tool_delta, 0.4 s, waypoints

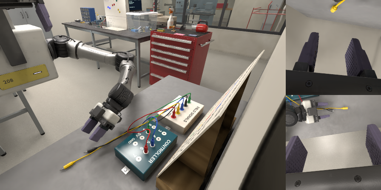R -272 52 356, 31 91 -28, -67 0 -75, 94. L -186 398 356, -58 53 -62, 73 0 -69, 44. Camera 481, 0 55 83, 100 0 0

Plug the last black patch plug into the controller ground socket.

R500500500 L512503509497496499500
